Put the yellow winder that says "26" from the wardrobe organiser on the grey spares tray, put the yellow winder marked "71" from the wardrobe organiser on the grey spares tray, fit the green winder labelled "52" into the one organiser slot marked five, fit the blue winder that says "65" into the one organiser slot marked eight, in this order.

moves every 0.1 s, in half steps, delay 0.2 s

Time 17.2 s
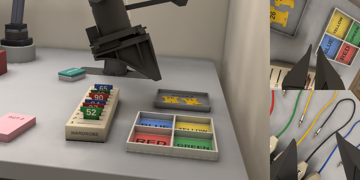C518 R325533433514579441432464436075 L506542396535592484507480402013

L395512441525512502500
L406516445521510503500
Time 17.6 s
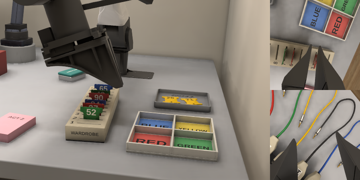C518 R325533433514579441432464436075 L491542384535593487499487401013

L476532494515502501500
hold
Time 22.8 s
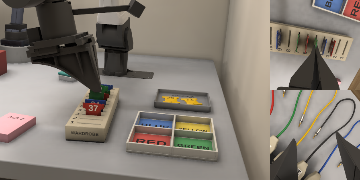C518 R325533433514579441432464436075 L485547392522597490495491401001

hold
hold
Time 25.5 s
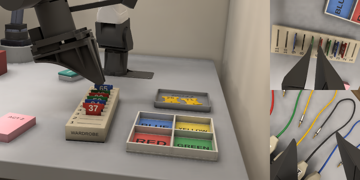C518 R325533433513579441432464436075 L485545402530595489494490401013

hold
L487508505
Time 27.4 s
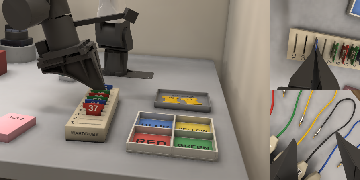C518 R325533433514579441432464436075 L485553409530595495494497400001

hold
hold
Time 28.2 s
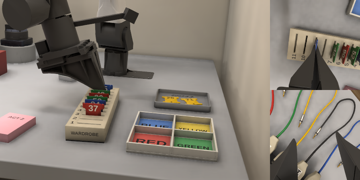C518 R325533433514579441432464436075 L485553409530595495494497400001

L496492499501500504500
L499474504503500503500
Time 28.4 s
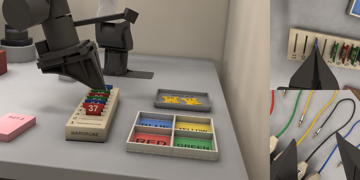C518 R325533433514579441432464436075 L485553409530595495494497400001

L502456508503500505500
L499440506
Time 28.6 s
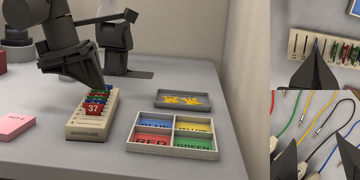C518 R325533433514579441432464436075 L485552409530595496494497400001

L493434498499504513500
L487440489493504520500
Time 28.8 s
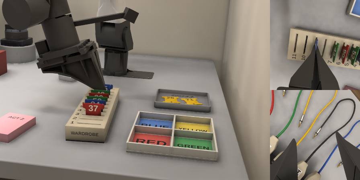C518 R325533433513579441432464436075 L486552409530595496495498400001

L485462481488506528500
L484486475485506530500
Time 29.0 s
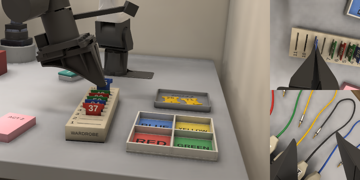C518 R325533433514579441432464436075 L485547409528596496494497400001

L482496469483506531500
L483500465480504530500
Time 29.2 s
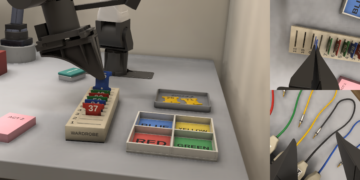C518 R325533433514579441432464436075 L485545408525597494494495400001

L490508478485502522500
L498512492493502514500
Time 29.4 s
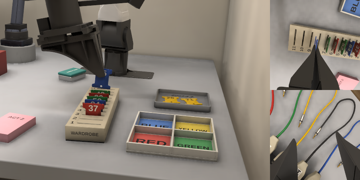C518 R325533433513579441432464436075 L485544406518598490494491401001

L500512500
L499508502498502507500
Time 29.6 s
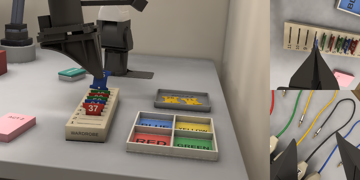C518 R325533433513579441432464436075 L484545405514598487495488401001

hold
hold
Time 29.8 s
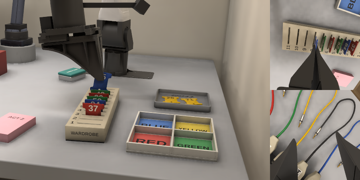C518 R325533433514579441432464436075 L485545405514598488495489401001

hold
hold
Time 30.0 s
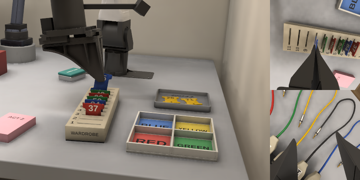C518 R325533433514579441432464436075 L485546405514598488495489401001

hold
L495516497503500503500
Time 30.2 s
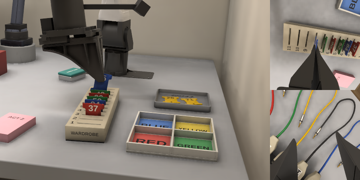C518 R325533433513579441432464436075 L485546405514598488495489401001

L493530498507500502500
L491534490
L490534484503500503500
L501522489504500499500
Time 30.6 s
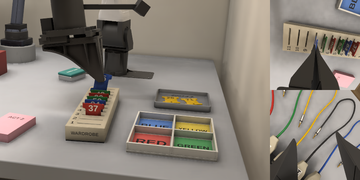C518 R325533433514579441432464436075 L485546405514598489495489401001

L516516496506500492500
L523516501509500485500
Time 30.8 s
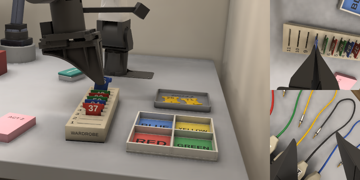C518 R325533433514579441432464436075 L485548405514598490495491401001

L526518504510500483500
L524518506
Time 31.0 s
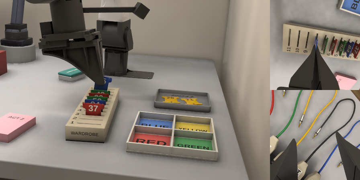C518 R325533433513579441432464436075 L485548405515598490495491401001

hold
hold
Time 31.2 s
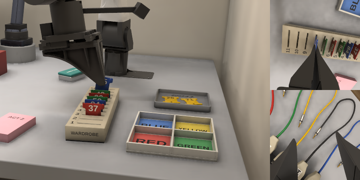C518 R325533433514579441432464436075 L486549405518598491494492400001

hold
hold
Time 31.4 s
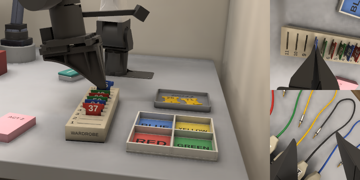C518 R325533433514579441432464436075 L486549405518598492494493400001

hold
hold
L516506506506500490500
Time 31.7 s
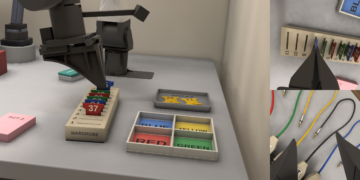C518 R325533433514579441432464436075 L486549405518598492494493400001

L508504492499498488500
L501502477492494485500
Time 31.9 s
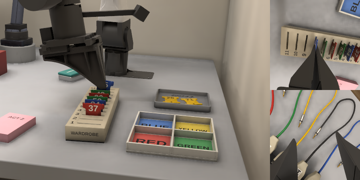C518 R325533433514579441432464436075 L486549405518598492494493400001

L500506475491492480500
L502510475492492475500
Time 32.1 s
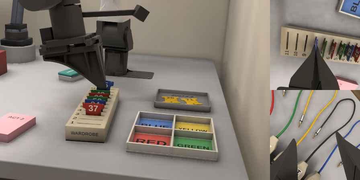C518 R325533433514579441432464436075 L486549405519598492494493400001

L499512478494494477500
L495514481498498482500
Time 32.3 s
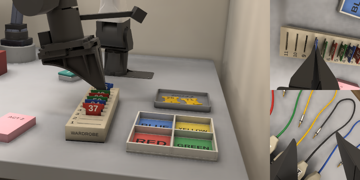C518 R325533433514579441432464436075 L485551405523597492495494400001

L495510481
hold
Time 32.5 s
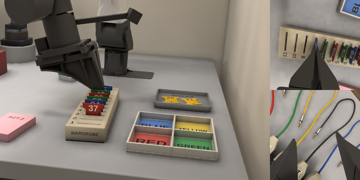C518 R325533433514579441432464436075 L485552405527596493495495400001

hold
L497502480495500495513
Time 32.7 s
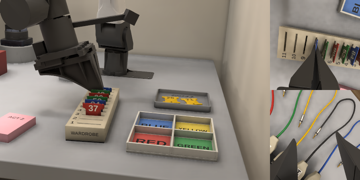C518 R325533433513579441432464436075 L485553405529596494495495400001

hold
hold
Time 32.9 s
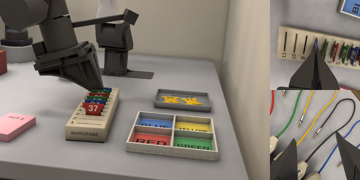C518 R325533433513579441432464436075 L485553405529595494495495400009

hold
L496496483493500498500
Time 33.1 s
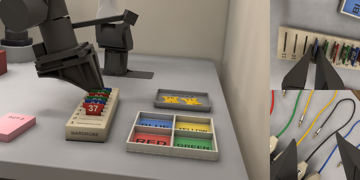C518 R325533433514579441432464436075 L485553405530595494495496400013

L498482490494500499500
L500464502492500502500
L503446512490500502500
L507426519
L510412533498498499500
